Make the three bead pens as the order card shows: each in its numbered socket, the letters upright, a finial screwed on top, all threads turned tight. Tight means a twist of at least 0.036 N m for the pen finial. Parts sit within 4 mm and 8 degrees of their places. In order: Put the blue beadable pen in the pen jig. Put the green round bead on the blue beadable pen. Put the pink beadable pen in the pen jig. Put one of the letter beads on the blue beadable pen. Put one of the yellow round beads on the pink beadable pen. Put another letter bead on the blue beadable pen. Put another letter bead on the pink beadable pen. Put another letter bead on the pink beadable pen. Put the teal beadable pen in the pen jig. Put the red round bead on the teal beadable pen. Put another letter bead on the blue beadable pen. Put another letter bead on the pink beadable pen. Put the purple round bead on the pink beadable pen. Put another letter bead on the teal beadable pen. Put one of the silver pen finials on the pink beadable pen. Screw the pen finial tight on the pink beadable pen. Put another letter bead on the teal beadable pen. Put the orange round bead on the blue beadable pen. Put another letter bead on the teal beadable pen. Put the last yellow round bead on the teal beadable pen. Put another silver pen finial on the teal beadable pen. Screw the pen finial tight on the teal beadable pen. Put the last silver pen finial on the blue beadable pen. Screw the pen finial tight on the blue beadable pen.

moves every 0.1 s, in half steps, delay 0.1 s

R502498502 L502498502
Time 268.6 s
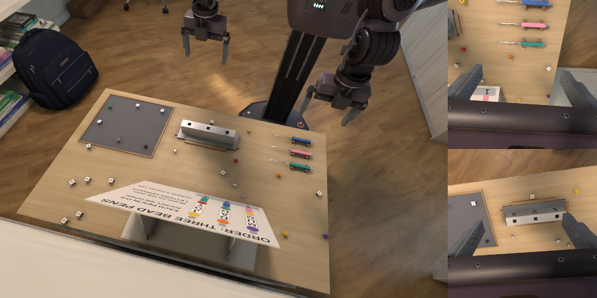C559 R494609399500600500597500474110e483521471 L577612344500600500597500474110e645528372

R502492502 L502494502
R502478502e501480494 L502480502e496484501
R502462502e501462494 L504462501e496466501
R502452502e501454496 L504450501e496458501
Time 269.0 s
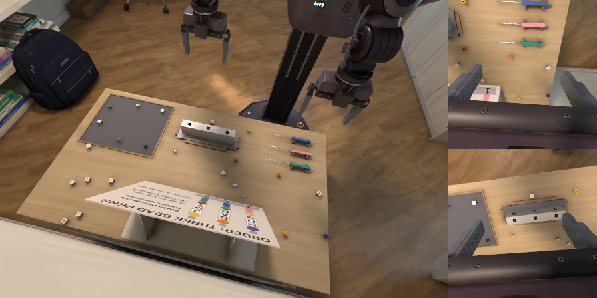C559 R494606399500600500597500474110e483519471 L576609344500600500597500474110e645526372

R504452503e501456496 L504452503e496460501
R502454502e501458494 L502456502e494460501
R502462502e499460492 L502462502e494464499
R502474502e497464490 L502474502e496470497
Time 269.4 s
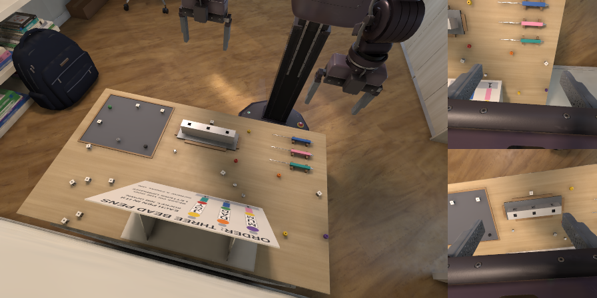C559 R494596399500600500597500474110e483510472 L577599344500600500597500474110e645517373

hold
hold
hold
hold
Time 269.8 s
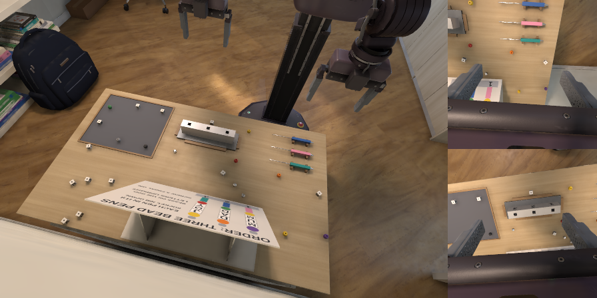C559 R494594399500600500597500474110e483505471 L577597344500600500597500474110e645513372

L502498502
B500499500
B501495502
B502489506
B503482509
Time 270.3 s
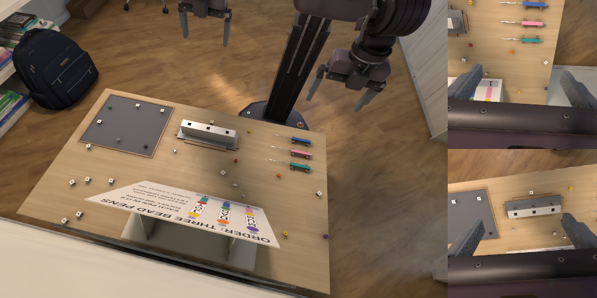C559 R494594399500600500597500474110e482505471 L576597344500600500597500474110e644513372

B504475512
B505469514
B506464517
B507460520
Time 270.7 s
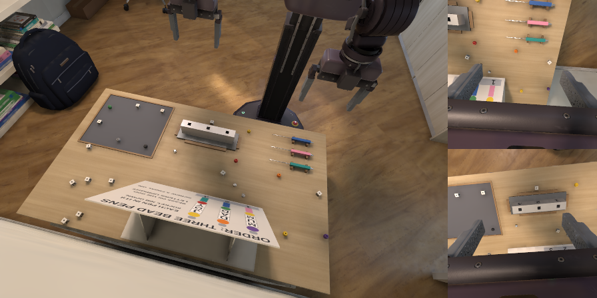C559 R486594396500600500597500478110e472505468 L570597344500600500597500478110e637513375

B508455522
B509451524
B510447526
B510445527
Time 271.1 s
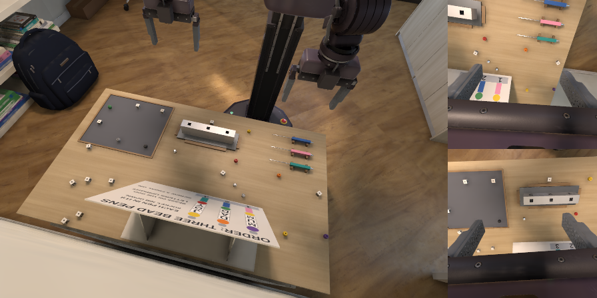C559 R471594390500600500599500484110e452505460 L559597344500600500599500484110e623513379

B510443527
B511442527
B511441528
B511442528
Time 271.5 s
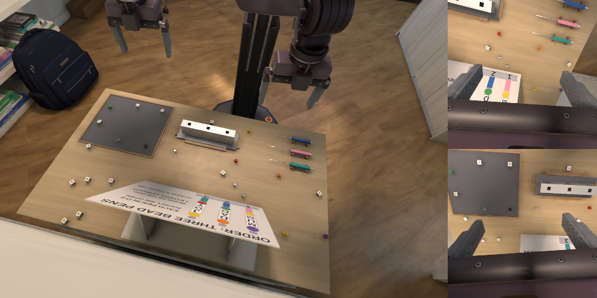C559 R452594381500600500600500493110e428505449 L544597342500600500600500493110e605513382

B510443528
B510446527
B510448526
B509451524
